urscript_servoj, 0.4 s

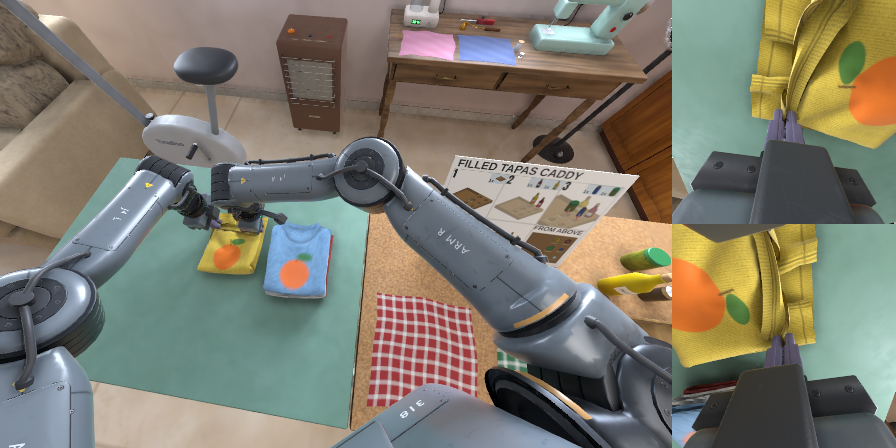R joints 92 -8 -120 54 -58 14 98, 594 54 838, 13 9 -99, 86 -50 7, 6. L joints 92 8 -125 45 -60 21 15, 669 172 838, 10 0 -100, -86 50 -8, 6. Torso joints 378. Camera 214 -28 1489, 38 -20 -90, -46 -89 0
servoj([1.6059, -0.1441, -2.0937, 0.9387, -1.0138, 0.2485, 1.7095]) # right
rq_move(239) # right
servoj([1.6012, 0.1334, -2.1885, 0.7898, -1.0523, 0.3689, 0.2533]) # left
rq_move(237) # left
set_torso([0.378])

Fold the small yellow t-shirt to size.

servoj([1.5941, -0.1453, -2.0976, 0.9316, -1.0078, 0.2433, 1.7060]) # right
rq_move(236) # right
servoj([1.5885, 0.1278, -2.1919, 0.7799, -1.0447, 0.3621, 0.2536]) # left
